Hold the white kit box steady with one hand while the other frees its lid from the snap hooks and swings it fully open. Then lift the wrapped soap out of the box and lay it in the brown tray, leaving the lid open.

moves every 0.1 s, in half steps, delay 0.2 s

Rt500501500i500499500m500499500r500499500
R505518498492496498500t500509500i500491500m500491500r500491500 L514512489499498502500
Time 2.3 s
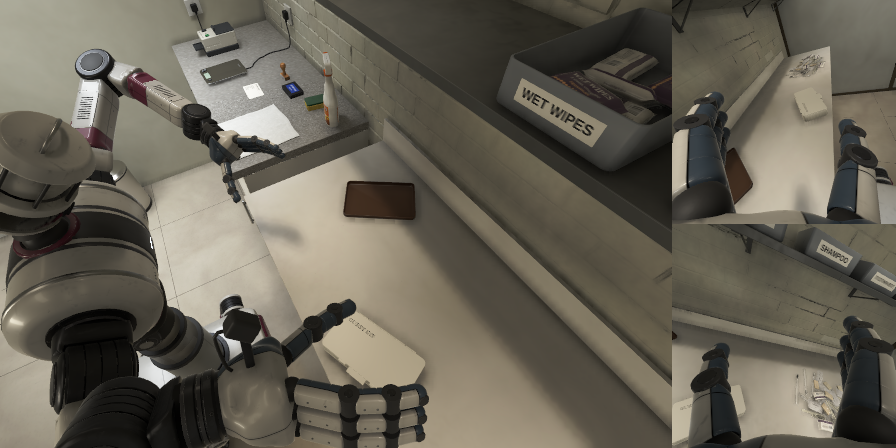C552 R504586275593518532536457418126t500425645i523574647m500574647r477574647e433635205 L444633394572519433432538437126t500576645i523426647m500426647r477426647e333605470

R514546494481488497500t500512500i500488500m500488500r500488500 L537532476497498505500
R522568489472482497500t500511499i500489499m500489499r500489499 L551546466496498507500
R525576486470480498500t500508499i500490499m500490499r500490499 L554548460496496507500
R522580489471480496500t500507500i500489500m500489500r500489500 L547548457497496505500
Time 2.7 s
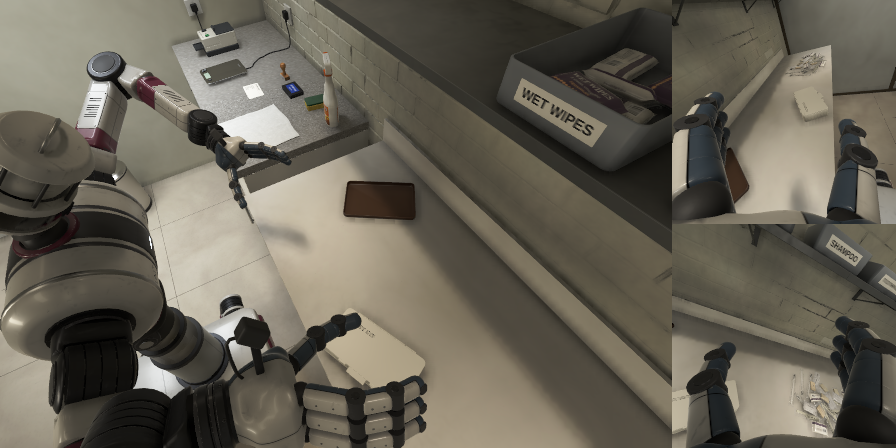C552 R506595274591520536541446427109t500436645i523562647m500562647r477562647e428640203 L451639390572521434431535436126t500576645i523426647m500426647r477426647e344610471

R520588488471482496500t500506500i500488500m500488500r500488500 L540550453495496504500
R517594489472482497500t500507500i500488500m500488500r500488500 L533552449495496506500
R516600490472482497500t500507500i500488500m500488500r500488500 L527552447495494506500
R511604492471482496500t500508499i500488500m500488500r500488500 L522550444496494507500
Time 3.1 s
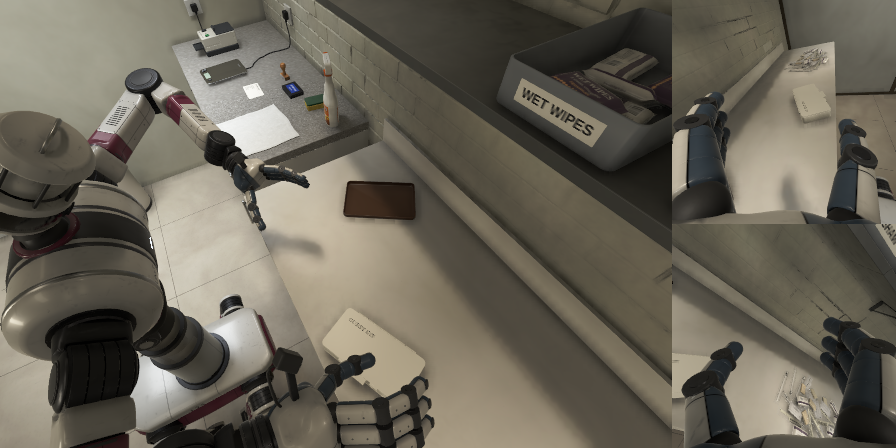C552 R511614271586527544549431447088t500443645i523548647m500548647r477548647e420649201 L460650379573523435431530434126t500576645i523426647m500426647r477426647e361624472

R508606493471482496500t500509499i500489500m500489500r500489500 L516550443496496507500
R505608496472482497500t500510500i500495500m500495500r500495500 L511548443495496506500
R500608500474482498500t500511500i500496500m500496500r500496500 L507548443495496506500
R493606505474484498500t500511500 L509548444496496507500
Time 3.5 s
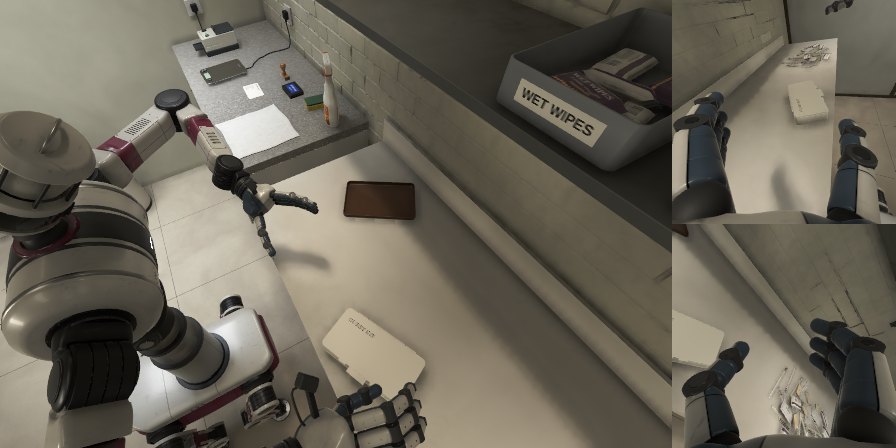C552 R513637270581534548552420469067t500452645i523536647m500536647r477536647e410656200 L464661367574525437432524430126t500576645i523426647m500426647r477426647e374639468

R486604509474484498500t500506500i500499500m500499500r500499500 L512546446496496507500
R480602512474484498500t500506499i500495499m500495499r500495499 L516548447496496507500e544562462
R473602518476484499500t500504500i500499500m500499500r500499500 L519548449497496505500
R466600523474484498500t500507499i500496500m500496500r500496500 L524548449497496505500
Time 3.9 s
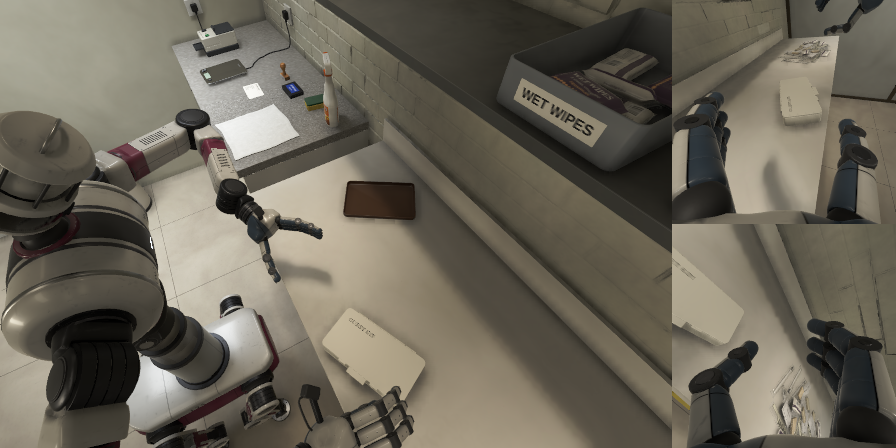C552 R510660272575542551553415492055t500461645i523534646m500534646r477534646e403658199 L466671355574527438433518428126t500576645i523426647m500426647r477426647e384652460

R463598524474484498500t500515497i500494499m500494499r500494499 L526548450496496507500
R462594530476484499500t500501500i500502500m500502500r500502500 L527550448496496507500
R460590538476484499500t500497501 L528550449496496507500
R459584544475484496500 L528550449496496507500
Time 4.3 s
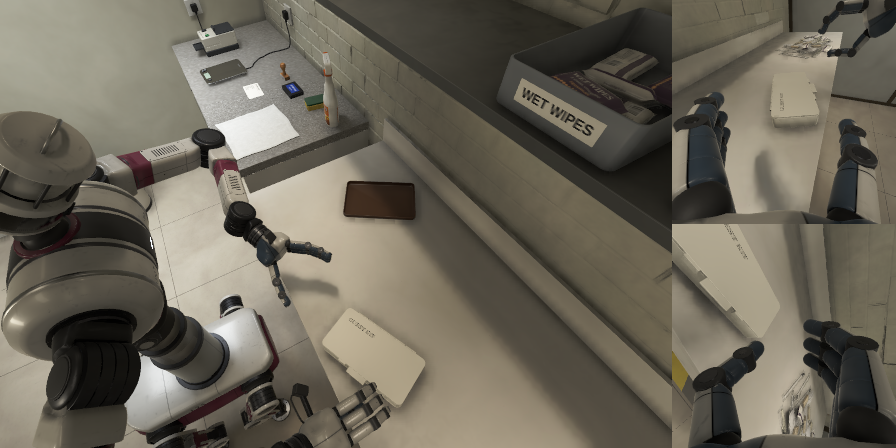C552 R502681277570550551551415514041t500470643i523529646m500529646r477529646e399658199 L472682344574529439434513426126t500576645i523426647m500426647r477426647e393662450

R457578548475484496500 L527548451496496507500e523548447
R467554537482488500500 L519536463497496505500e515538458
R485524517 L508516484
R496506503497500501500
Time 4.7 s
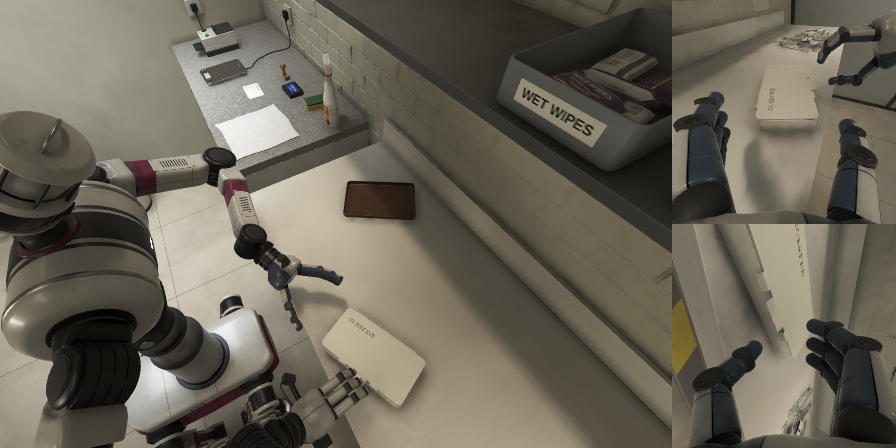C552 R493698287566557549546418534052t500465645i523534646m500534646r477534646e401660200 L478692334574531441436508424126t500576645i523426647m500426647r477426647e398671440

hold
hold
R502500501 L501504498
R506502505 L510522489
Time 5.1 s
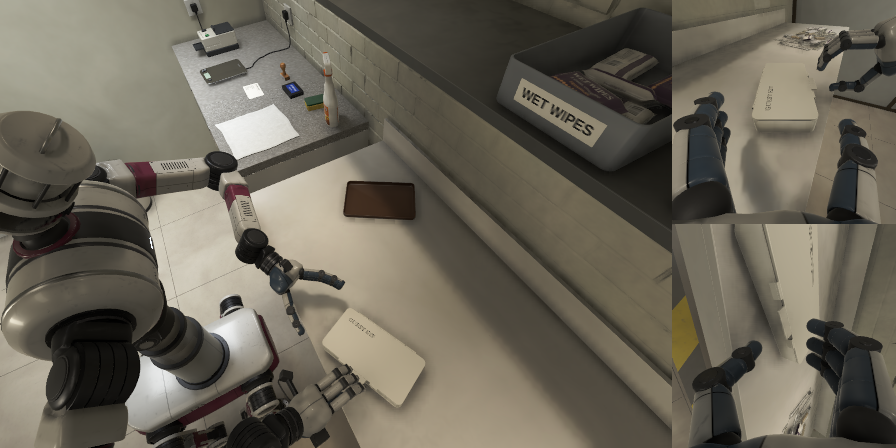C552 R493698287566557548546418534052t500465645i523534646m500534646r477534646e401660200 L478692334574531441436508423126t500576645i523426647m500426647r477426647e398672439

R511502510 L521542481
R512504511 L527552478
R512504511 L525550477
R511504513 L523538478
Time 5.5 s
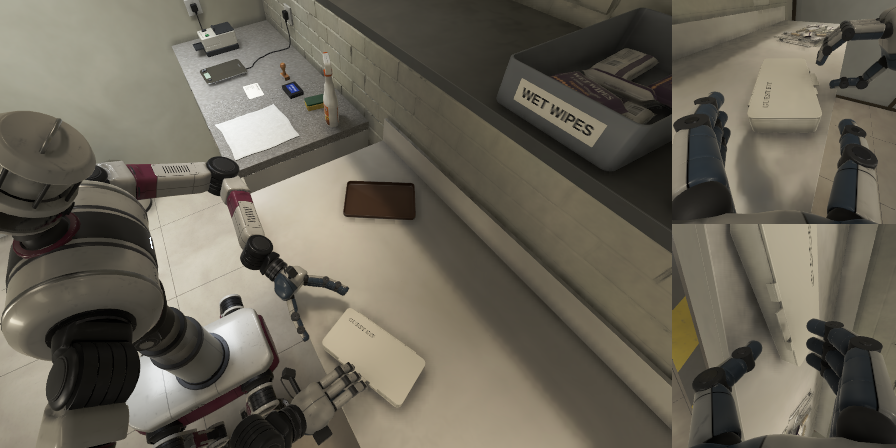C552 R495699289566557548546418534052t500465645i523534646m500534646r477534646e405661200 L481699331574531441436508424126t500576645i523426647m500426647r477426647e399676434

R511502513 L522528480
R512502511 L523520482
R512504511 L520512483
R512504511 L520506483
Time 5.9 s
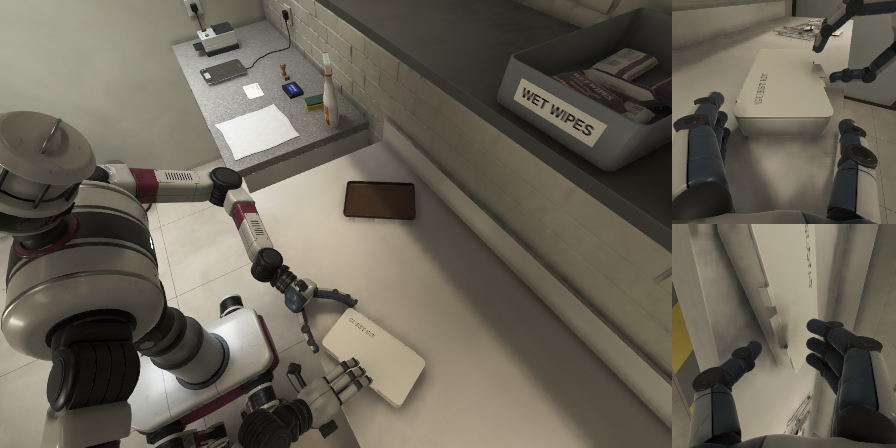C552 R498699291566557548546418534052t500465645i523534646m500534646r477534646e409661201 L486706326574531441436508424126t500576645i523426647m500426647r477426647e401680428

R511504510 L519506485
R507502508 L512504490
hold
hold
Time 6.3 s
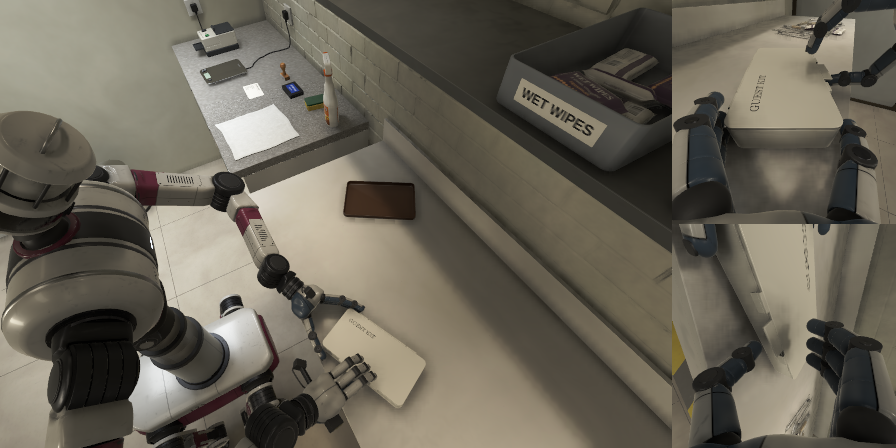C552 R500700293566557548546418534052t500465645i523534646m500534646r477534646e413661202 L490707323574531441436508424126t500576645i523426647m500426646r477426647e404680424

hold
Li500487494m500502500r500502500
Lt500497500i500485492m500512503r500510503
Lt500503498i500485492m500516505r500510503
Li500486490m500516504r500510502
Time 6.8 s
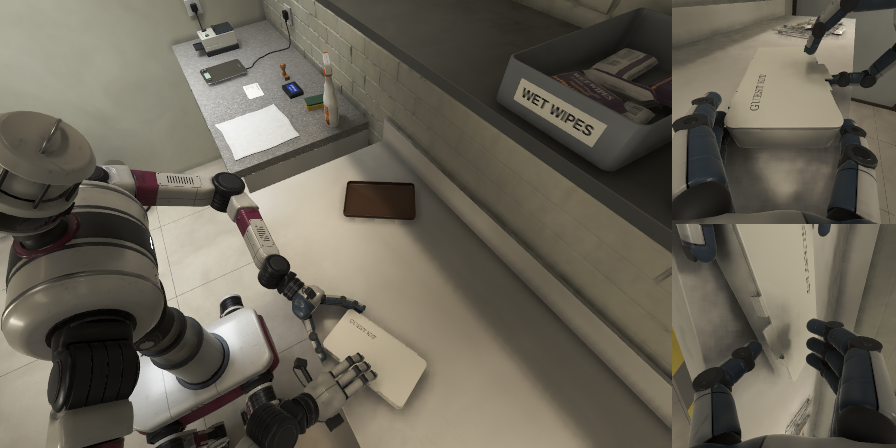C552 R500700293566557548546418534052t500465645i523534646m500534646r477534646e414661202 L490707323574531441436508424126t500575645i523417642m500429647r477429647e404680424

Lt500504498i500488491m500516503r500507501
Li500490493m500514503r500506501
L500500500i500495496m500512501r500506500
Li500498498m500509501r500506500
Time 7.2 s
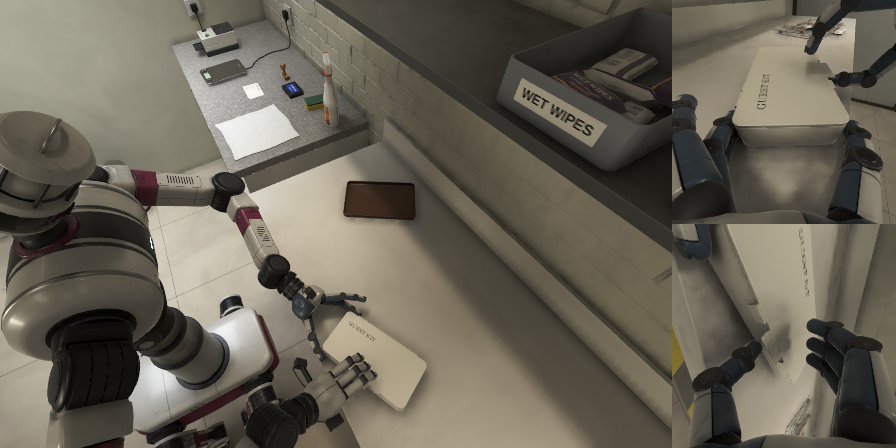C552 R500700293566557548546418534052t500465645i523534646m500534646r477534646e414661202 L490707323575531441436508423121t500581642i523400631m500442651r477440650e404680424

L500500500t500498501m500507500r500505500
hold
hold
R507492499500498500500
R513482502500496500500
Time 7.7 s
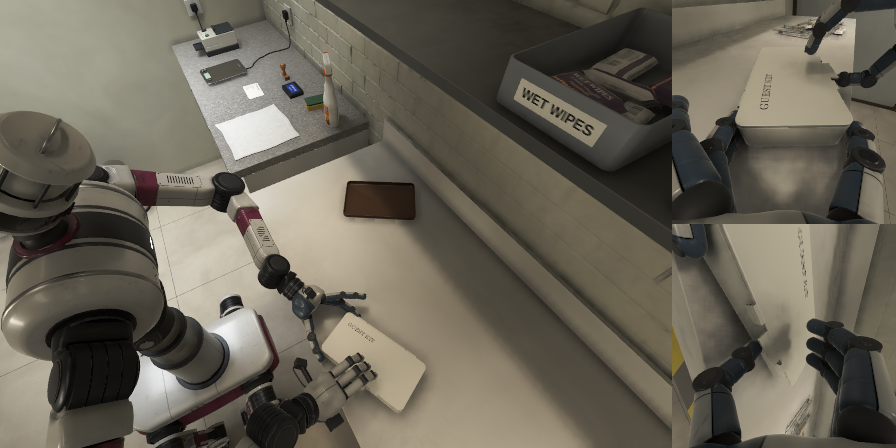C552 R500700293566557548546418534052t500465645i523534646m500534646r477534646e413661202 L490707323575531441436508423120t500582641i523399630m500444650r477445650e404680424

R510476503
R504472502
R503468504
R506464505498502504500
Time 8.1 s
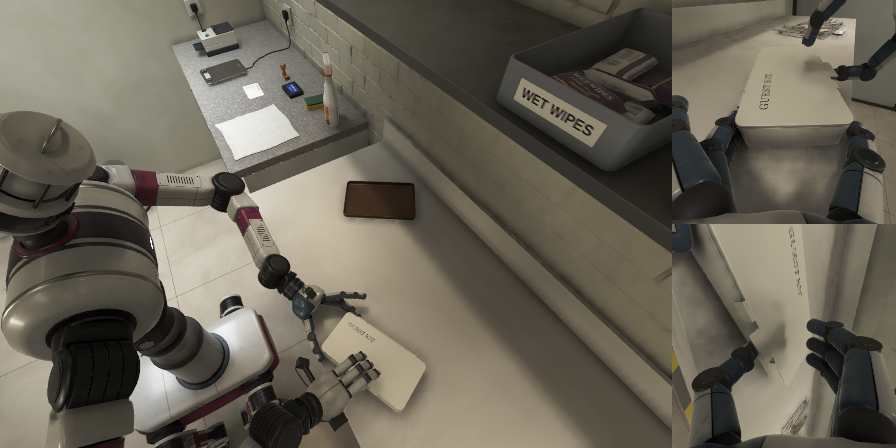C552 R502696294565557549546418535053t500463645i523534646m500534646r477534646e416658202 L490707323575531441436508423121t500582641i523399630m500444650r477445650e404680424

R513452514497506505500
R518440523495506506500t500502499
R526432533494506508500
R533430542494508508500t500502500
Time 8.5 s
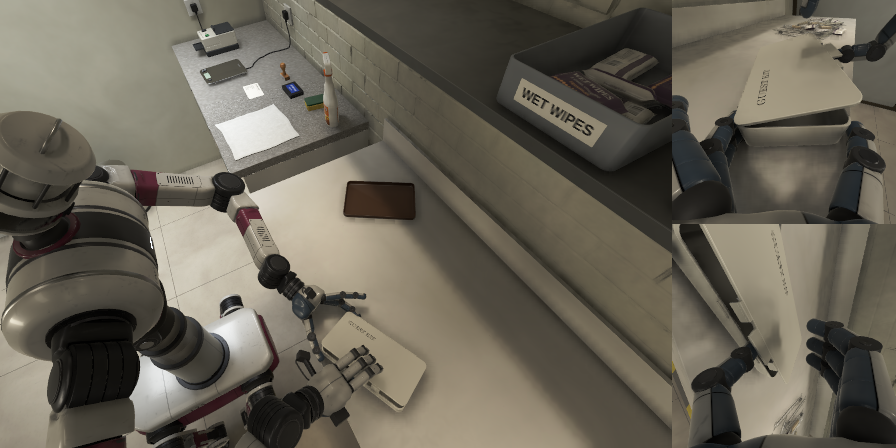C552 R504687296565560547549420535053t500463645i523534646m500534646r477534646e423652203 L490707323575531441436508423121t500582641i523399630m500444650r477445650e404680424

R540434550494508508500
R546442555495508509500
R551454562495508509500
R552466565494508508500
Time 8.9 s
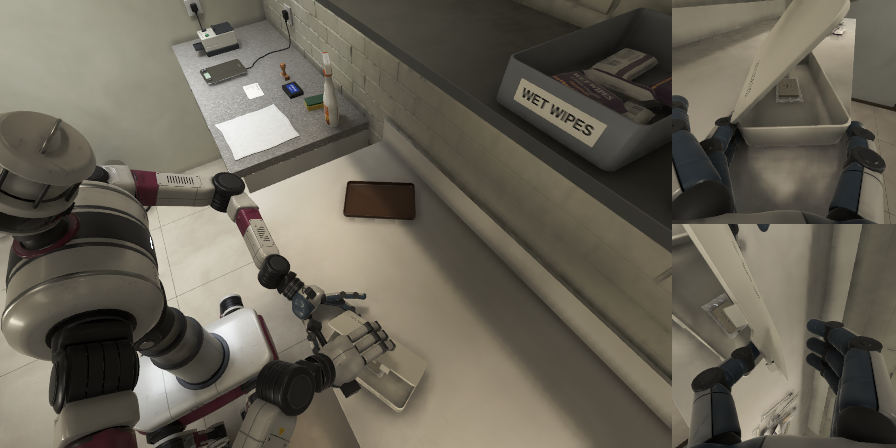C552 R512672306563567540556425536052t500465645i523534646m500534646r477534646e443631211 L490707323575531441436508423121t500582641i523399630m500444650r477445650e404680424

R552480565495506506500
R549492561497506505500
R541502552497506505500
R533508544497504505500
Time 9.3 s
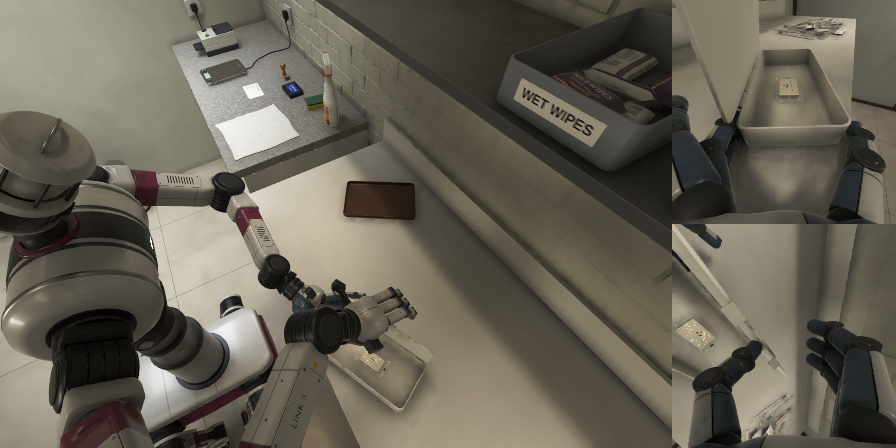C552 R522667319561571534562430535051t500465645i523534646m500534646r477534646e458611228 L490707323575531441436508423121t500582641i523399630m500444650r477445650e404680424

R529510535498502504500t500499500
R523510530499502502500
R511504514
R498498499
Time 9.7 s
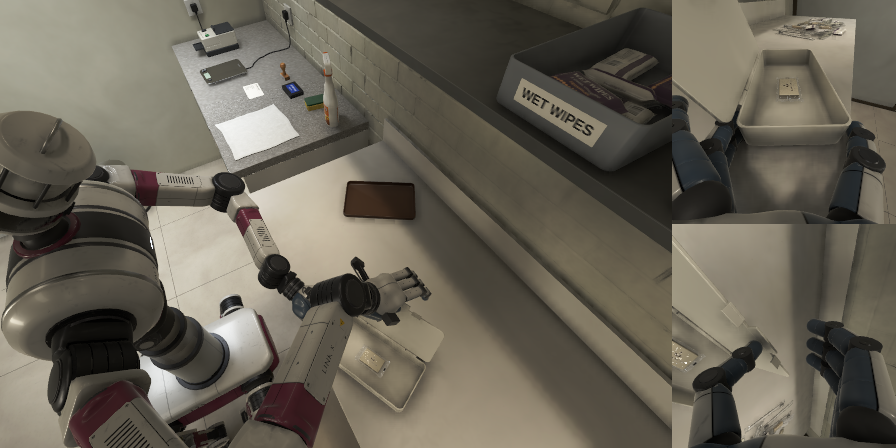C552 R530669328559574531565433535052t500465645i523534646m500534646r477534646e464605240 L490707323575531441436507423121t500582641i523399630m500444650r477445650e404680424

hold
R498500495
hold
R500500500
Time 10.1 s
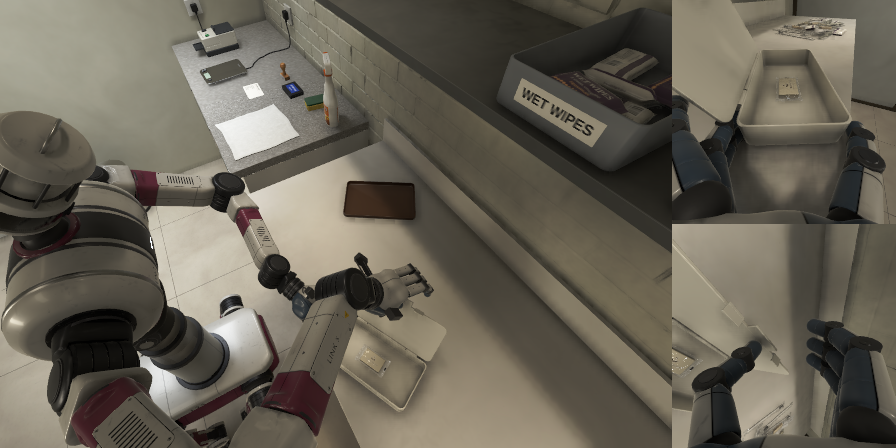C552 R530669328560574531566433534052t500464645i523534646m500534646r477534646e464605240 L490707323575531441436507423120t500582641i523399630m500444650r477445650e404680424

Lt500507496m500495500r500494500
Lt500512493m500493500
Lt500513491m500488497r500490498
Lt500507495m500484495r500490498
